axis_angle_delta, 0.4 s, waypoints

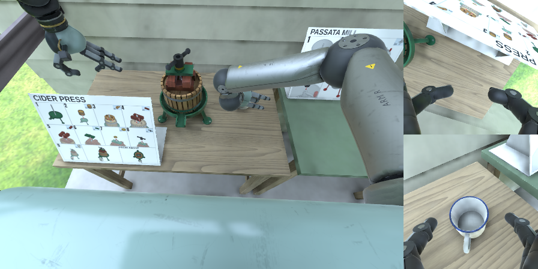R 656 -165 114, 69 -39 -61, -50 -87 -1, 103, tips 0 -61 145, 23 103 129, 0 60 147, -23 99 133. L 550 405 301, -3 1 -100, -35 94 2, 46, tips 0 33 129, 23 -101 131, 0 -31 130, -23 -103 129. Base. Camera 121 5 696, 47 2 -88, 5 -100 0

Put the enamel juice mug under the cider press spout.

right position: 1.3 0.1 -1.2; rotation: -0.15 -0.27 -0.95 8.5; thumb: 0.0 0.0 0.0; index: 0.0 0.0 0.0; middle: 0.0 0.0 0.0; ring: 0.0 0.4 -0.4
left position: 0.0 0.0 0.0; thumb: 0.0 0.0 0.1; index: 0.0 -0.3 -0.3; middle: 0.0 0.0 0.0; ring: 0.0 0.0 0.0
base: 0.0 0.0 0.0
